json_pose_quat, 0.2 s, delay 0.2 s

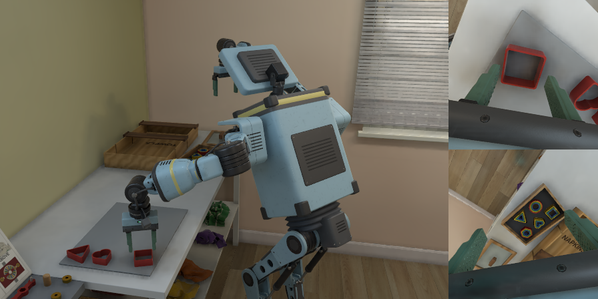R 431 20 411, 0 0 -100, 0 100 0, 110. L -3 709 63, 0 0 -100, 47 88 0, 64. Base. Camera -1098 1235 841, 74 -58 -35, -62 -79 1
{"right": {"position": [0.431, 0.020, 0.411], "rotation": [0.001, 0.000, 1.000, 0.000], "gripper": 0.110}, "left": {"position": [-0.003, 0.709, 0.063], "rotation": [0.001, -0.240, -0.971, 0.000], "gripper": 0.064}, "base": [0.000, 0.000, 0.000]}

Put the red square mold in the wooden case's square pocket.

{"left": {"position": [-0.002, 0.708, 0.044], "rotation": [0.002, -0.240, -0.971, 0.000], "gripper": 0.069}}
